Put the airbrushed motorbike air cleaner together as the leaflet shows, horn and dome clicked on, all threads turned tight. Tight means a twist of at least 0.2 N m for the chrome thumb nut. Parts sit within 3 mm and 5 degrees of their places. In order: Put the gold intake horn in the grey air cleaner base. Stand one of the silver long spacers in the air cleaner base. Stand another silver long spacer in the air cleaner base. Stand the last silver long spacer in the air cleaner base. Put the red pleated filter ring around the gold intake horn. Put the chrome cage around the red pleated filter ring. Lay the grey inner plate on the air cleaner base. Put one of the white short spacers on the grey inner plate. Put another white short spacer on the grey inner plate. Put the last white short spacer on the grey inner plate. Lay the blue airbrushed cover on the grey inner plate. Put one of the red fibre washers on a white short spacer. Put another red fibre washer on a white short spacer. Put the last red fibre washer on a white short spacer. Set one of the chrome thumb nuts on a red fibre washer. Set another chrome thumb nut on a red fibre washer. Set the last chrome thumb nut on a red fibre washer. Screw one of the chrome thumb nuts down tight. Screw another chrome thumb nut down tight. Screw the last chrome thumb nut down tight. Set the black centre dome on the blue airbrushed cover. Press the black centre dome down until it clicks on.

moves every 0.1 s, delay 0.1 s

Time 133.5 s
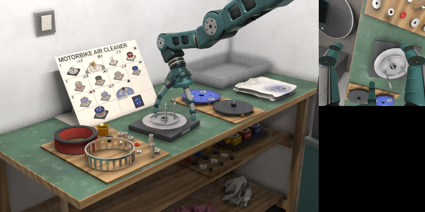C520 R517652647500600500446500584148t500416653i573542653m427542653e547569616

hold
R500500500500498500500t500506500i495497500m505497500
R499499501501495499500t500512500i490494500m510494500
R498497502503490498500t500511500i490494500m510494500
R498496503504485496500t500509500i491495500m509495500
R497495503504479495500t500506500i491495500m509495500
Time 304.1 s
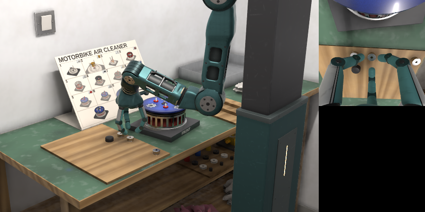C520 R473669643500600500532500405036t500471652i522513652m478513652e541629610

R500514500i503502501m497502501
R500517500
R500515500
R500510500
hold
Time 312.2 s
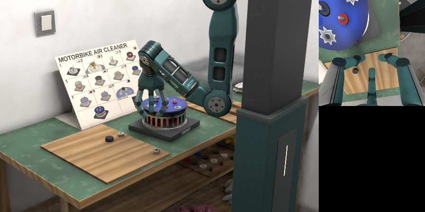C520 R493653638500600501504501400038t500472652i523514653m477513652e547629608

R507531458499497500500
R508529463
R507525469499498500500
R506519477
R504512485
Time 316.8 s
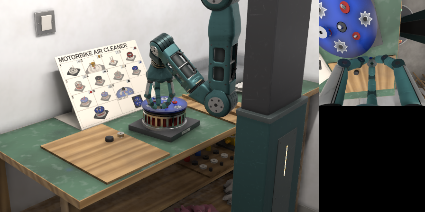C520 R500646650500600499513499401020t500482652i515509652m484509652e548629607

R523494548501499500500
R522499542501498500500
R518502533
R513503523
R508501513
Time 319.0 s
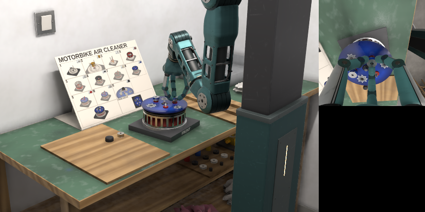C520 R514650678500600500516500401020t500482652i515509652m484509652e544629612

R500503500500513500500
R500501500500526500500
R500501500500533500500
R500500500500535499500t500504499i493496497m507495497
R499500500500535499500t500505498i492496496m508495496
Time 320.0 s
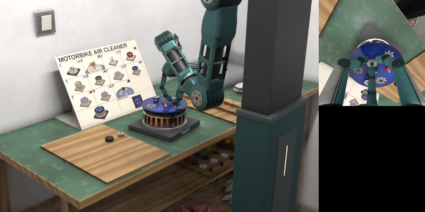C520 R515651677500600500446500416020t500482652i516509652m484509652e539628617

Rt500504498i494497497m506496497
R500499500t500501499i498499499m502499499
R500498500t500499500i501500500m499500500
R499497500t500499500
R498494500500499500500t500498500i502501500m499501500
R496491499500497500500t500497500i502501500m498501500
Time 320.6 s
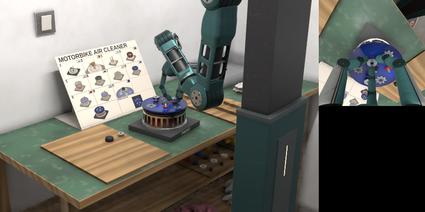C520 R514651677500600500446500416023t500481652i517510653m482510652e539628618

R489488498500494500500t500494500i505503500m495503500
R481486496500491500500t500494500i506503500m495503500
R471486493500486500500
R464488489500483500500t500498500
R458492484499483500500
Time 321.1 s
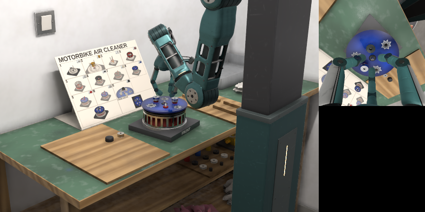C520 R505644675500600501461501408036t500474652i523513652m477513652e535627621

R457497479499484500500
R457503475500487501500
R458509471500491501500
R461518472500497501500
R464526474500503500500
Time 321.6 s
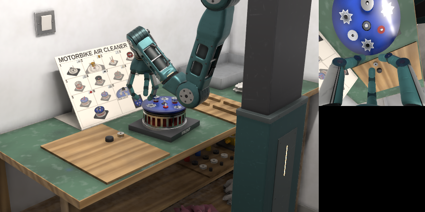C520 R483645663500600500482501402037t500473652i524514653m477513652e527626620

R466535478499510500500
R469539482499514501500
R473538486500515501500
R478533489500513501500
R485524492500510501500
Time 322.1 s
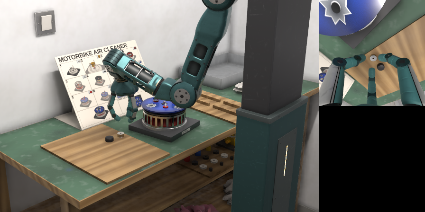C520 R467663653501600500464501407037t500473652i524514653m477513652e521625617

R491516495500507501500
R495508498
hold
hold
hold
hold
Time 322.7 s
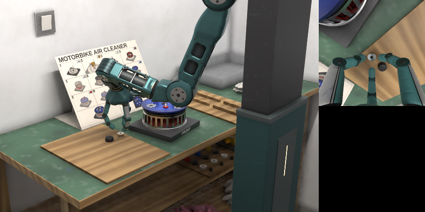C520 R464669652500600500456500410037t500473652i524514653m477513652e518624617

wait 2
R501504500
R501509500
R501515500
R500517500
R500514500
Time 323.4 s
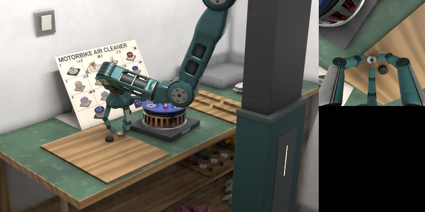C520 R464673652500600500456500410037t500473652i524514653m477513652e519624617

R500509500
hold
hold
Rt500502500i498499500m502499500
Rt500504500i496498500m504498500
hold
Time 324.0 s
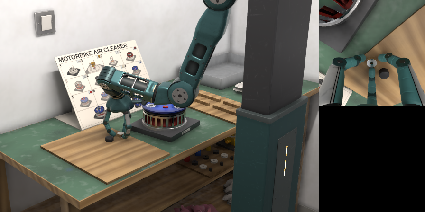C520 R464676652500600500456500410037t500474652i523514652m477513652e519624616

Rt500504500i496498500m504498500
Rt500504500i496498500m504498500
Rt500504500i496498500m504498500
Rt500504500i496498500m504498500
Rt500504500i496498500m504498500
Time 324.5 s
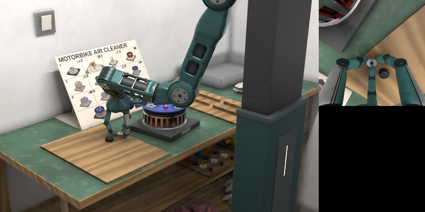C520 R464676652500600500456500410024t500480652i518511652m482510652e519624616

Rt500499500i496498500m499500500
Rt500502499i496498498m504498498
Rt500506497i493496496m508495496
Rt500507497i493496496m509495496
Rt500506498i495497498m507496497
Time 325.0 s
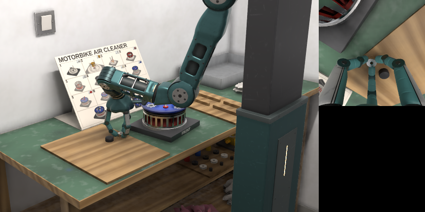C520 R464676652500600500456500410020t500481652i516509652m484509652e519624616

R500499500t500506498i494497497m507496497
R500496500
R503488501500498500500t500506497
R507480503500495500500i494496497m507495496
R513473504500491500500
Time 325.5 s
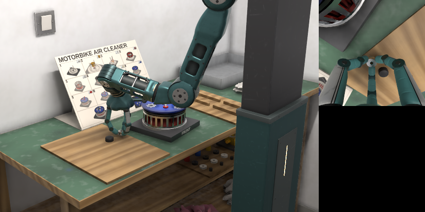C520 R465673652500600500458500409020t500481652i516509652m484509652e520625616

R517467505500488500500
R521464507500485500500
R523464508500483500500
R525466510500482499500
R526468511500482499500
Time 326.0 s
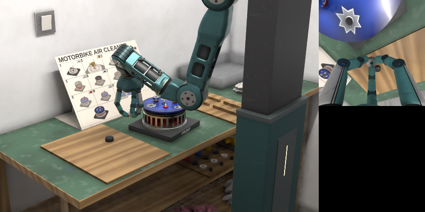C520 R475656655499600500481500402020t500481652i516509652m484509652e526626616

R529474512500483499500i494496497m506495497
R532479513500483500500
R537486513500482500500i494496497m506495497
R540491512500483500500i494496497m506495497
R538495509500485499500i494496497m506495497
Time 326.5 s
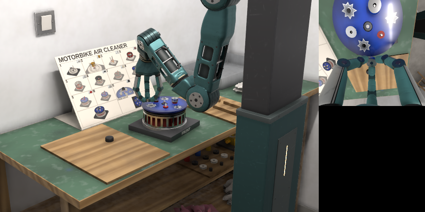C520 R491645661500600500513500401020t500481652i516509652m484509652e535628615

R533497507500487499500i494496497m506495497
R524498504500490500500i494496497m506494497
R515499502500493500500i494495497m506494497
R507499501i494495497m506494497
Ri494495497m506494497
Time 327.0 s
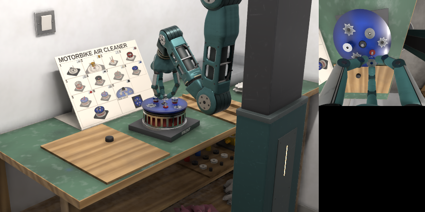C520 R504644664500600500531500405020t500481652i516509652m484509652e543629611

Ri494495497m506494497
Ri494495497m506494497
Ri494495497m506494497
Ri495495497m506494497
Ri495495497m506494497
Ri495495497m506494496
Ri495495497m506494496
Ri495495497m506494496
Rt500507497i495495497m506494497
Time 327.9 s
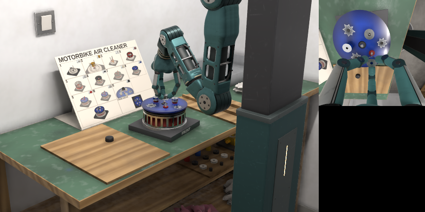C520 R504644664500600500531500405020t500481652i516509652m484509652e544629610

R501502501i495495497m506494497
R502505502i495495497m506494497
R503507502i495495497m506494497
R503508502i495495497m506494497
R502509502i495495497m506494497
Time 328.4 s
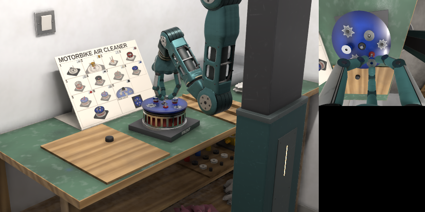C520 R505645665500600500531500405020t500482652i516509652m484509652e545629609

R501510501i495495497m506493497
R500510500i495495498m506493497
R500510500i495495498m506493497
R500508500i495495497m506493496
R500505500500502500500i495495497m506493496
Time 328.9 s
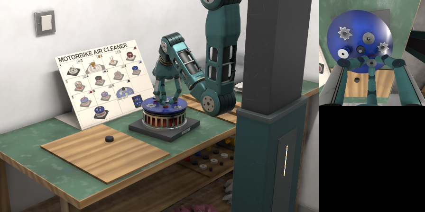C520 R506650665500600500531500405020t500482652i516509652m484509652e547629607

R500503500500512500500i495495497m506493497
R500501500500523500500i495495498m506493497
R500501500500529500500t500506498i495495498m506493497
R500501500500530500500i495495498m506493497
R500501500500530499500i495495497m506493496
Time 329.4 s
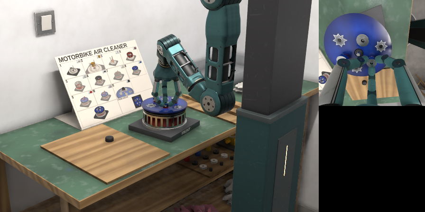C520 R506651665500600500505500400020t500482652i516509652m484509652e546629608

R500501500500529499500t500507497i495495497m506493497
R500501500500519500500i495495497m506493497
R500501501500508500500i495495497m505493497
Rt500506497i495495497m506493496
Ri495495497m506493496
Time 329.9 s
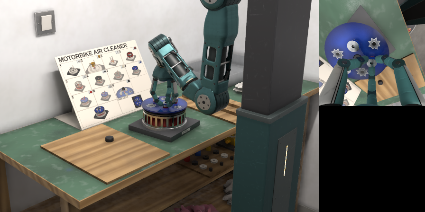C520 R505651665500600500467500405020t500482652i516509652m484509652e542629611

Rt500505498i496496498m504495497
R500500500500498500500t500502500i499499500m501498500
R500499500500497500500t500499500i501500500m500500501
R500499500500496500500t500499500i501501500m499501500
R500499500499496500500t500498500i502501500m498501500
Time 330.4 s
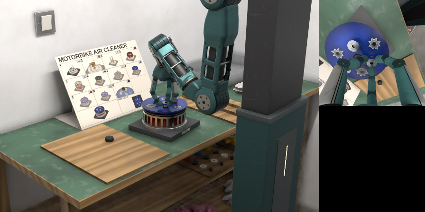C520 R506651665500600500470500405022t500480652i517510652m483510653e542629611

R500497500500497500500t500498500i502501500
R500493501500498500500t500495500i504502500m496502500
R500489500500497500500i504502500m496502500
R500487500500497500500
R500489500500497500500i502501500
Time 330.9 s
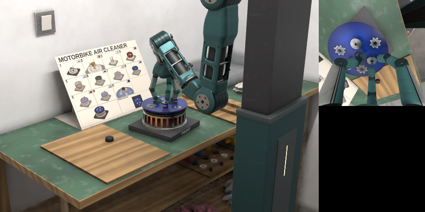C520 R506648665500600500475500403032t500475652i521512652m479512652e541629612

R500492500500498500500t500499500
hold
hold
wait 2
Re502497499
Re504493497
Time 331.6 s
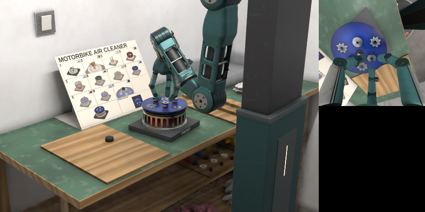C520 R506645665500600500477500403034t500474652i522513652m478513653e540629613

Re506490495
R500501500e507488494
Re508485493
R500501500e509483492
Re509480492
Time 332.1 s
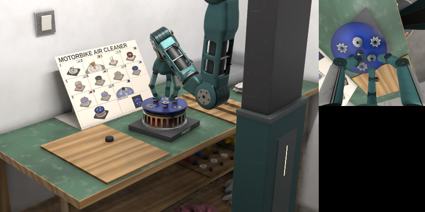C520 R505645665500600500477500403034t500474652i522513652m478513653e543623611

Re509479492
Re508478492
Re508478493
Re507478494
R500500500e506478494
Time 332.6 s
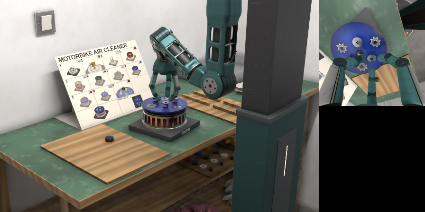C520 R506645665500600500477500403034t500474652i522513652m478513653e547613607

Re506478495
Re505480496
Re504483497
R500499500e503486497
Re502488498
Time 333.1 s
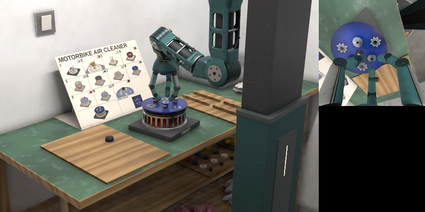C520 R505646665500600500477500403034t500474652i522513652m478513653e549602605

hold
hold
hold
hold
hold
hold
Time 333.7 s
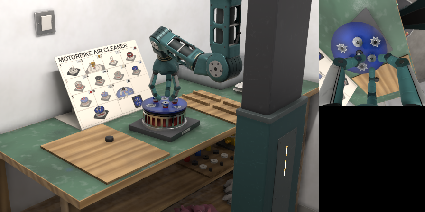C520 R506645665500600500477500403034t500474652i522513652m478513653e550599604

R499499501 B499500500
R498500502 B498500500
R497500502 B496500500
R497500503 B495500500
R496499504 B493500500
R495499505 B492500500
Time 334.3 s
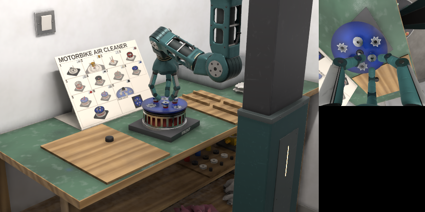C520 R505645665500600500477500403034t500474652i522513652m478513653e550599605

R493500506 B491500500
R492500506 B490500500
R491500507 B489500500
R491500508 B488500500
R491499509 B487500500
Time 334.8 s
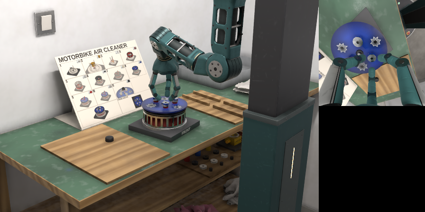C520 R505645665500600500477500403034t500474652i522513652m478513653e550600605

R490499509 B486500500
R489500510 B485500500
R488500510 B484500500
R488500511 B483500500
R487499511 B483500500
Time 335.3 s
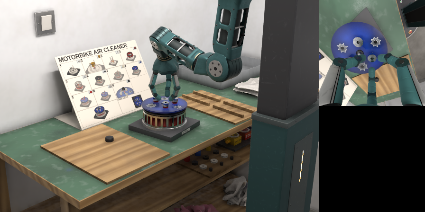C520 R505645666500600500477500403034t500474652i522513652m478513653e550599605

R487500511 B483500500
R487500511 B483500500
R487500512 B482500500
R487500512 B482500500
R487499511 B482500500
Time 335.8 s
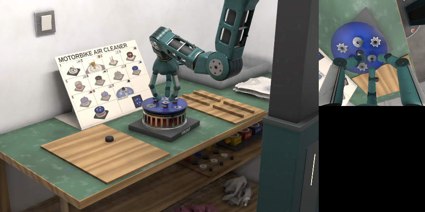C520 R505645665500600500477500403034t500474652i522513652m478513653e550598605

R487499511 B482500500
R487500511 B482500500
R486500512 B483500500
R487500511 B483500500
R488500511 B483500500
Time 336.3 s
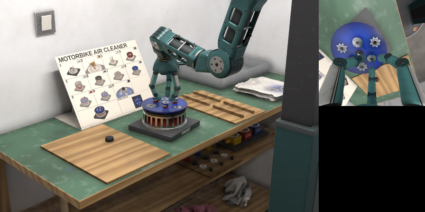C520 R506645665500600500477500403034t500474652i522513652m478513653e550596604

R488500510 B484500500
R489499510 B485500500
R489499509 B486500500
R490500509 B486500500
R490500508 B487500500
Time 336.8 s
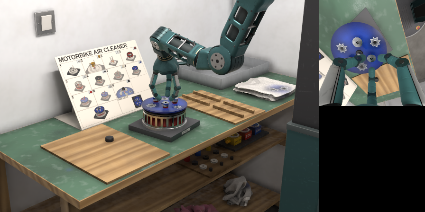C520 R506645665500600500477500403034t500474652i522513652m478513653e551593604

R491500508 B488500500
R492500507 B490500500
R493500506 B491500500
R494500506 B492500500
R495500505 B493500500
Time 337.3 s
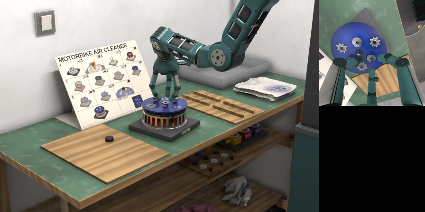C520 R506645665500600500477500403034t500474652i522513652m478513653e551590604

R496500504 B494500500
R497500503 B496500500
R498500502 B497500500
R499500501
hold
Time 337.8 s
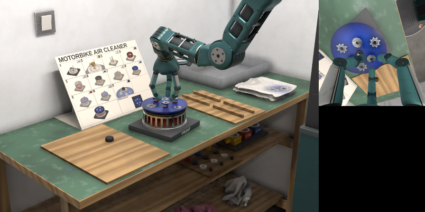C520 R506645665500600500477500403034t500474652i522513652m478513653e551589604

hold
R500500501499493500500
R500500501497485500500
R499500501495475500500
R499500502494467500500
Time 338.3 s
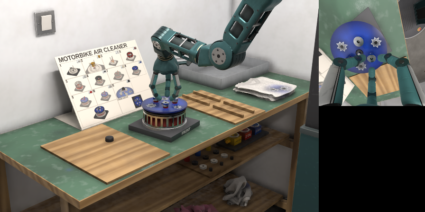C520 R506645665500600498487498401034t500474652i522513652m478513653e552589604

R498500503493462500500
R498500503494462499500
R498499503496469499500
R499500501497478499500
R500500501498489499500
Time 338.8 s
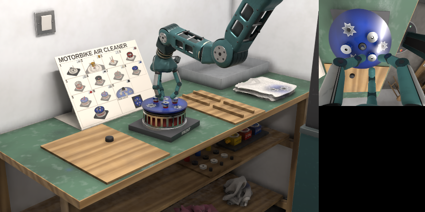C520 R505645666506599489545488411034t500474652i522513652m478513653e554589608

R500500500
hold
R500500499500500500500
R500500500
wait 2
R501503499
R502506498501500501500
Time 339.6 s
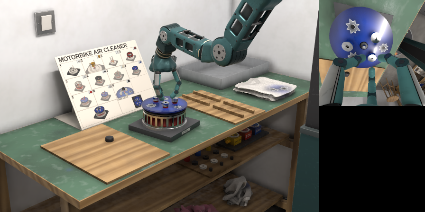C520 R505645666508599488553486417034t500474652i522513652m478513653e553588609

R502512497
R502515497
R501514498
R500510500
hold
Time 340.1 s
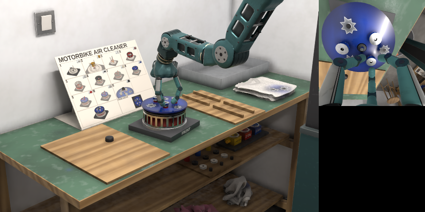C520 R506651665507599489553487416034t500474652i522513652m478513653e555589607

R500501500
hold
hold
hold
R500500500501501500500t500502500i498499500m503499500
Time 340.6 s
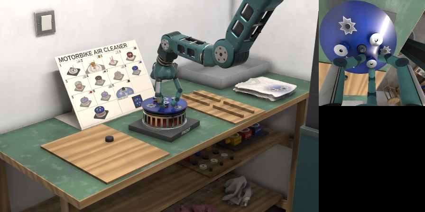C520 R506652665507599489553487416034t500474652i522513652m478513653e555589607

R500500500501502500500t500505500i496498500m504497500
R499500500500505500500
R500500501500511500500t500505500i496498500m505497500
R500500502500529500500t500505500i496498500m505497500
R501500502500547500500i496498500
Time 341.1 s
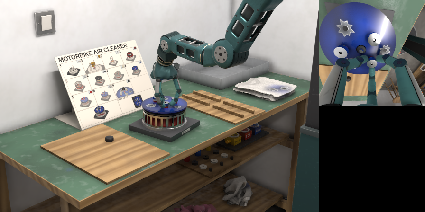C520 R506652665505599489543488410024t500480652i518510652m483510653e554589607

R502500502500556500500t500499500i496498500m500500499
R502500500500559500500t500504498i495497498m507496497
R501500500500559500500t500511495i488493493m516491491
R501500500500559499500t500517492i480489487m524486486
R501499500500559499500t500517491i479488485m525486484
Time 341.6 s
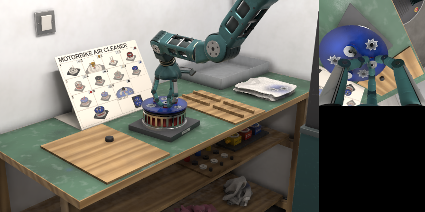C520 R506652666493599489449487415019t500483652i515509652m483510653e548585610

R501499499500559500500i479488486
R501499499500559500500t500515492m525486484
R500499499500559500500i480489487
R500499499499559500500i480489487
R500499499499559500500
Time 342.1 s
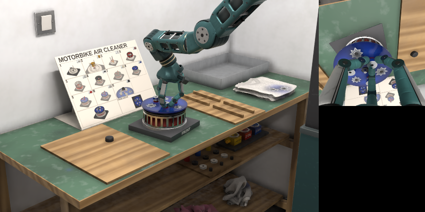C520 R506653665488599501401488501018t500484651i514508651m483510653e541577618

R500499499499559500500
R500498499499559500500
R500498499499559501500
R500499499499560501500
R500499499500559501500
